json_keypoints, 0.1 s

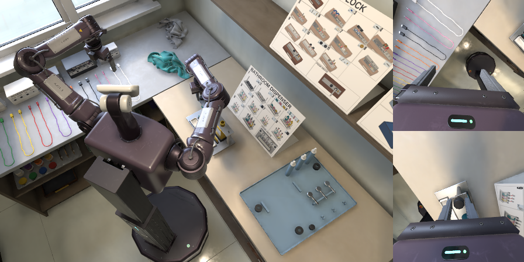R 585 5 931, 0 0 -100, 66 -76 0, 31. L 399 444 1179, 0 0 -100, 0 -100 0, 110. Base. Camera -271 -475 2190, 44 28 -86, 44 -89 -6
{"right": {"points": [584.3, 5.3, 1051.2, 568.0, 24.4, 931.1, 601.1, -13.8, 931.2]}, "left": {"points": [399.1, 444.1, 1299.4, 398.9, 378.8, 1179.5, 398.8, 508.8, 1179.3]}, "base": [0.0, 0.0, 0.000]}

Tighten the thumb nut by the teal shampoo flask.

{"right": {"points": [584.6, 5.4, 1051.6, 561.6, 15.9, 931.6, 607.7, -5.1, 931.7]}, "left": {"points": [398.9, 444.1, 1299.4, 398.6, 378.8, 1179.6, 398.5, 508.8, 1179.2]}, "base": [0.0, -0.1, 0.000]}
